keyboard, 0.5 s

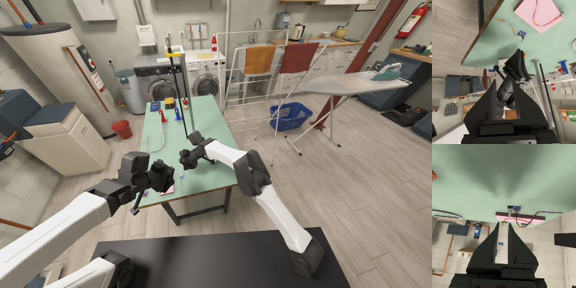R -168 672 452, -76 64 -7, 13 4 -99, 17. L -192 539 295, 40 66 64, -83 -4 55, 30. Camera 1507, 0 73 69, 100 0 0

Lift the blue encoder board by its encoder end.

R> a5 f4 s2
